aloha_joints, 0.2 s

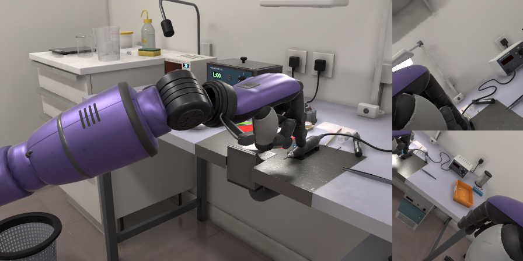R joints 99 22 -53 110 56 -116 67, 756 -109 183, 0 0 -100, 100 0 0, 168, tips 26 -18 216, 37 182 218, 7 183 219, -22 184 213, -49 181 180. L joints 73 29 -43 79 16 -45 38, 1179 318 44, 62 -5 -78, -78 5 -62, 0, tips 37 -77 140, 30 -85 218, 10 -76 130, -18 -70 116, -39 -68 104. Torso joints 206. Camera 474 -143 352, 61 72 -33, 76 -65 -1
[1.281, 0.503, -0.754, 1.371, 0.280, -0.784, 0.670, 0.00, 0.037, -0.077, 0.140, 0.030, -0.085, 0.218, 0.010, -0.076, 0.130, -0.018, -0.070, 0.116, -0.039, -0.068, 0.104, 1.725, 0.380, -0.932, 1.922, 0.981, -2.031, 1.177, 1.00, 0.026, -0.018, 0.216, 0.037, 0.182, 0.218, 0.007, 0.183, 0.219, -0.022, 0.184, 0.213, -0.049, 0.181, 0.180, 0.206]

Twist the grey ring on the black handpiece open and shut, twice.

[1.278, 0.512, -0.757, 1.356, 0.292, -0.780, 0.657, 0.00, 0.036, -0.077, 0.141, 0.030, -0.084, 0.218, 0.010, -0.076, 0.130, -0.018, -0.070, 0.116, -0.039, -0.068, 0.104, 1.727, 0.378, -0.932, 1.918, 0.981, -2.031, 1.175, 1.00, 0.026, -0.018, 0.216, 0.037, 0.182, 0.218, 0.007, 0.183, 0.219, -0.022, 0.184, 0.213, -0.049, 0.181, 0.180, 0.205]
